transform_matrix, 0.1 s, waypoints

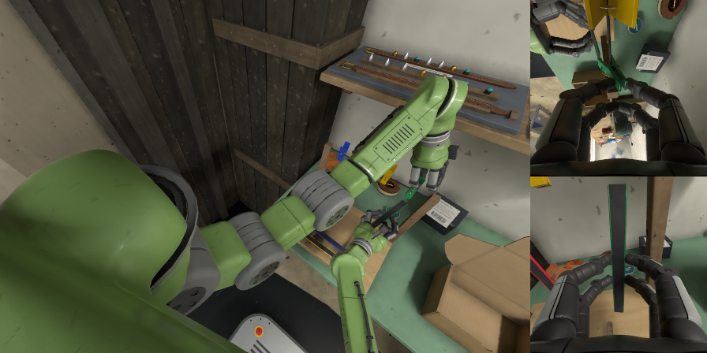R 617 -58 152, 98 -15 -15, -17 -98 -14, 16, tips 18 -16 147, 18 16 146, -18 16 147, -18 -17 148. L 657 -91 333, 14 -40 -91, 98 -7 19, 10, tips 19 14 145, 18 -12 144, -18 -5 141, -18 5 141. Base. Camera 102 40 787, 51 40 -76, 61 -79 -1
right matrix: 0.131 -0.167 0.977 0.617 -0.158 -0.977 -0.146 -0.058 0.979 -0.136 -0.154 0.152; gripper: 0.016; thumb: 0.018 -0.016 0.147; index: 0.018 0.016 0.146; middle: -0.018 0.016 0.147; ring: -0.018 -0.017 0.148
left matrix: 0.139 0.980 0.142 0.657 0.915 -0.072 -0.398 -0.091 -0.380 0.186 -0.906 0.333; gripper: 0.010; thumb: 0.019 0.014 0.145; index: 0.018 -0.012 0.144; middle: -0.018 -0.005 0.141; ring: -0.018 0.005 0.141
base: 0.000 0.000 0.000

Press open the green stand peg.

right matrix: 0.092 -0.107 0.990 0.623 -0.102 -0.990 -0.098 -0.064 0.991 -0.092 -0.102 0.152; gripper: 0.002; thumb: 0.018 -0.013 0.145; index: 0.018 0.010 0.145; middle: -0.018 0.010 0.145; ring: -0.018 -0.011 0.146
left matrix: 0.149 0.975 0.164 0.657 0.912 -0.072 -0.403 -0.091 -0.381 0.210 -0.900 0.333; gripper: 0.000; thumb: 0.018 -0.012 0.130; index: 0.018 0.020 0.124; middle: -0.018 0.020 0.125; ring: -0.018 -0.020 0.125
base: 0.000 -0.001 0.000
